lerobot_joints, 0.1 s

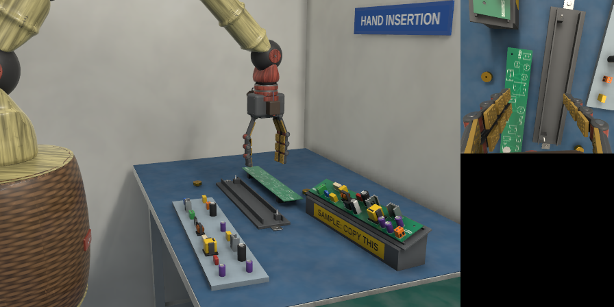R joints -24 34 25 76 -1 46 91, 633 268 117, -2 -2 -100, -92 -40 2, 88. Torso joints 266. Base. Camera 450 -993 466, 7 97 -25, 100 -7 -2
{"j1.pos": -24.2, "j2.pos": 34.1, "j3.pos": 24.7, "j4.pos": 76.4, "j5.pos": -0.9, "j6.pos": 45.8, "j7.pos": 91.4, "grip.pos": 67, "t1.pos": 265.6, "forward.pos": 0.0, "left.pos": 0.0, "turn_left.pos": 0.0}

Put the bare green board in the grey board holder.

{"j1.pos": -27.1, "j2.pos": 40.0, "j3.pos": 22.8, "j4.pos": 70.1, "j5.pos": 0.1, "j6.pos": 47.3, "j7.pos": 99.6, "grip.pos": 67, "t1.pos": 265.5, "forward.pos": 0.1, "left.pos": -0.1, "turn_left.pos": 0.0}
